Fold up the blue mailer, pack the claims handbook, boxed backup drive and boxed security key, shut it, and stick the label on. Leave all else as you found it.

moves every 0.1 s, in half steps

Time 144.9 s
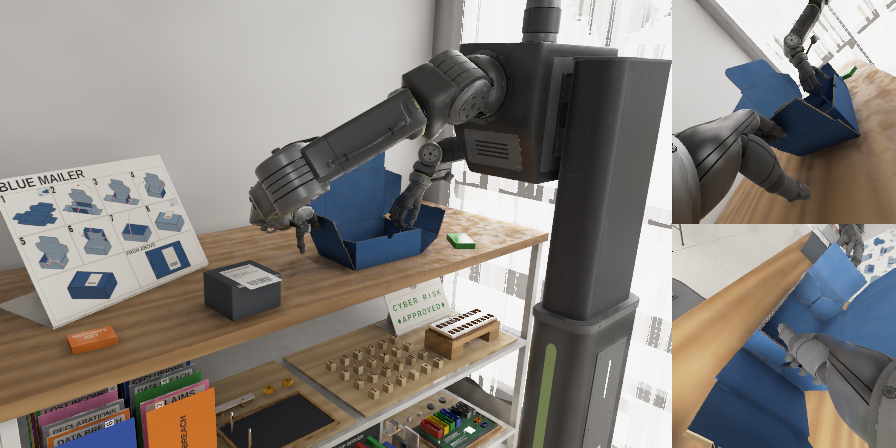C515 R558602625518598512419521446000t554580567i519568588m504571594r489566589l474558577e638533626 L488595570521587545464550421069t513502605i517421607m503420605r489418602l477421590e485539468

Lt500497501i500494499
Ri501501502 Lt500489501i500497499m500502500
Lt500482501i500502501m500504500
Lt500482500i500506501m500505500
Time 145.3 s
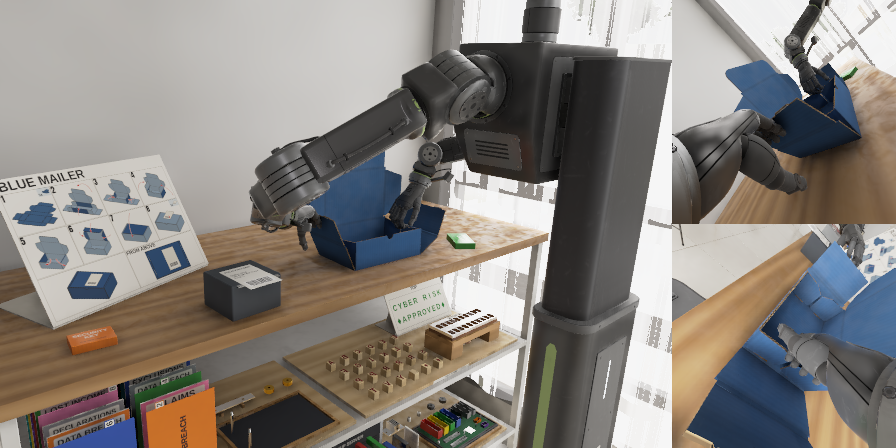C515 R558602625518598512419521446000t554580567i519568588m504571594r489566589l474558577e638533626 L489594570521587545464550421057t513490606i517420607m503422605r489418602l477421590e485539468

L504500506502500500500t500509499i500501499m500498500
L508498508
L510498510504500498500m500495500
L510496510504500498500
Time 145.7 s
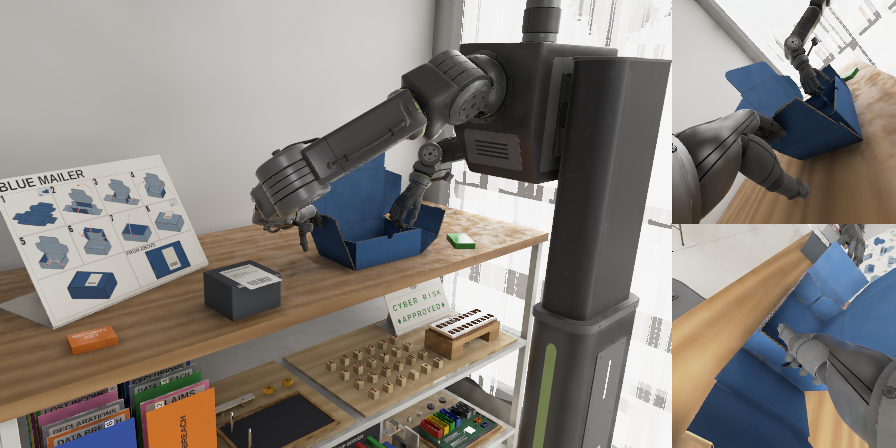C515 R558602625518598512419521446000t554580567i519568588m504571594r489566589l474558577e638533626 L490594571522586547464552422069t513501605i517420605m503420605r489418602l477421590e486540468

Rr497504502 L510498510504500498500
L512498510
L512500512502502498500
L512500512502502498500
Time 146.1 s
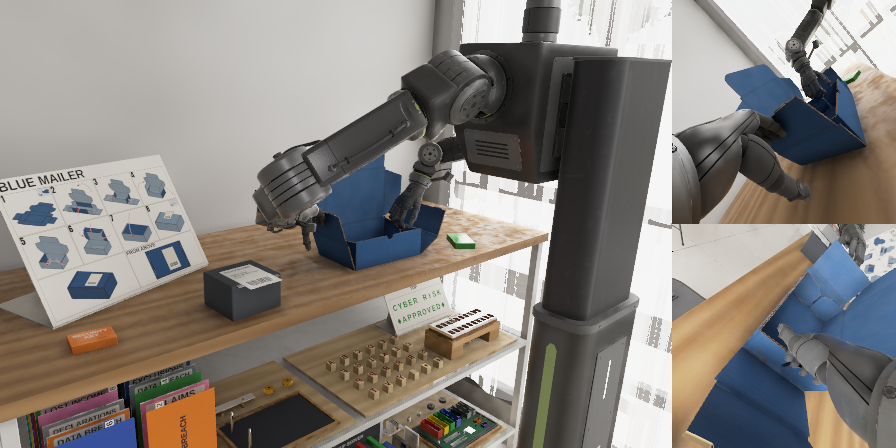C515 R558602625518598512419521446000t554580567i519568588m504571594r489566589l474558577e638533626 L491594572523584548464553423070t513502605i517420605m503419605r489418602l477421590e486541468

L512500512504502498500
L512500512i501499500
L512500512502504498500
L512500512502504498500
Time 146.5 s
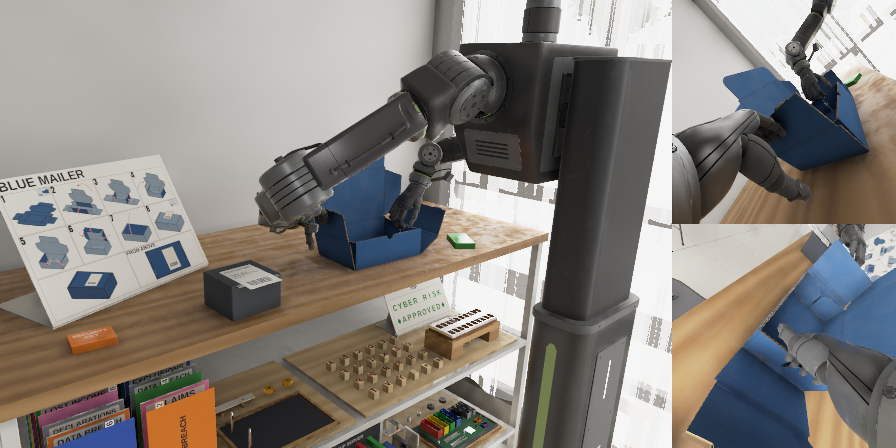C515 R558602625518598512419521446000t554580567i519568588m504571594r489566589l474558577e638533626 L493594574524583550464555425070t513502605i518420605m503419605r489418602l477420590e487543470

L512502512i500499500
L512502512502502500500
L512502512504502500500
L512502510504502498500
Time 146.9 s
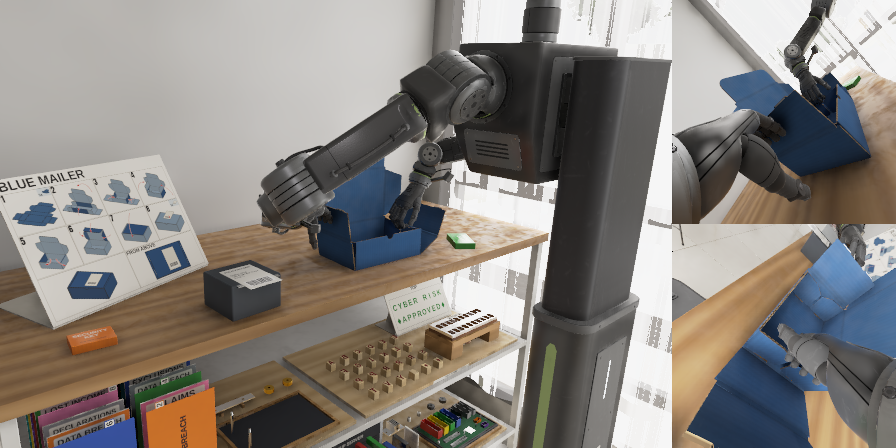C515 R558602625518598512419521446000t554580567i519568588m504571594r489566589l474558577e638533626 L495594576525582551463557427071t513502605i518419606m503419605r489418602l477420590e487544471

Rr498503502 L510502510504502498500
Rm500500499 L510502512502502498500
Ri500501502 L512502512504502498500
L512502512504502498500i500499499
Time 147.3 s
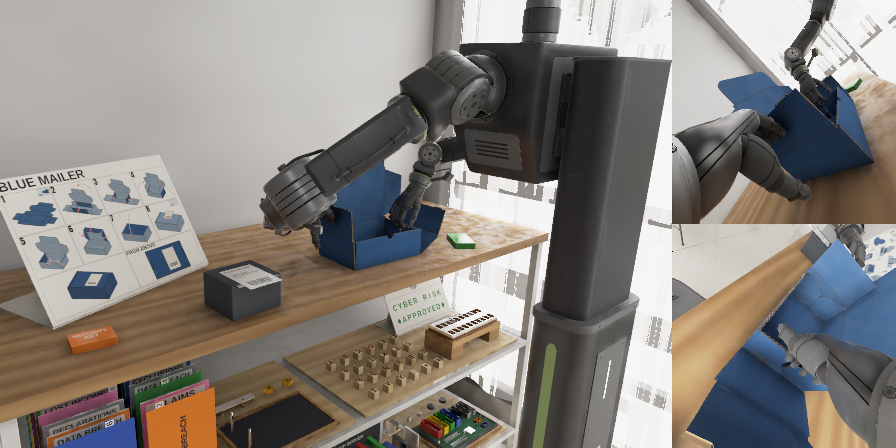C515 R558602625518598512419522446000t554580567i519567588m504571593r489566589l474558577e638533626 L497594577527581553463559429071t513502605i518419606m503419605r489418602l477420590e488546472

L512502510504502498500
Rm500500501 L512502512502502498500
L514502513502504498500
L514502513504504498500i501499500
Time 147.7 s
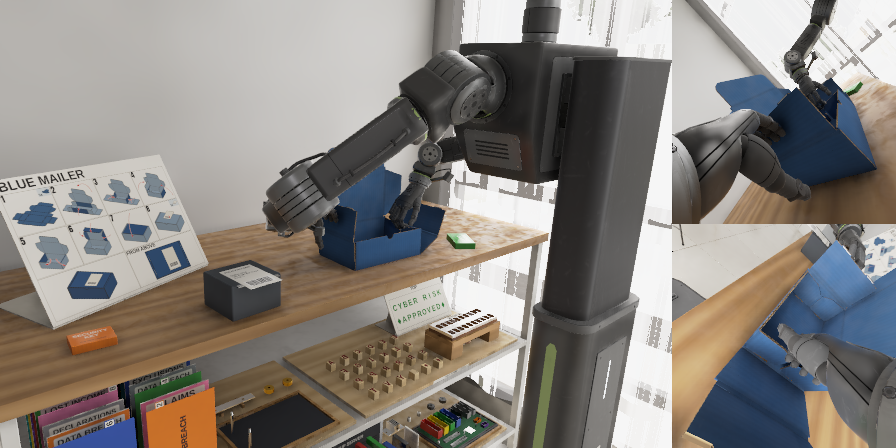C515 R558602625518598512419522446000t554580567i519567588m504571594r489566589l474558577e638533626 L499594579529579554462561430070t513502605i517420605m503419605r489418602l477420590e489548473

Ri501502502 L512502512504502498500
L512502512504502498500
L514502513504502498500i501498500
Rr498504503 L514502513
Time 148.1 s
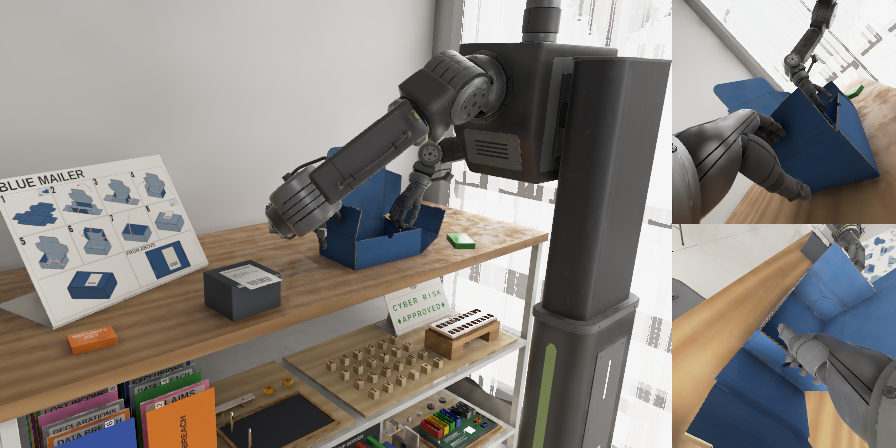C515 R558602625518598512419522446000t554580567i519567588m504571594r489565589l474558577e638533626 L501594581531577556462564433070t513502605i517419605m503419605r489418602l477420590e490550475

L512502512502502498500i501498500
L512502512504502498500e510516508
Rm500500499 L512502512504504498500e514520509
L512504512
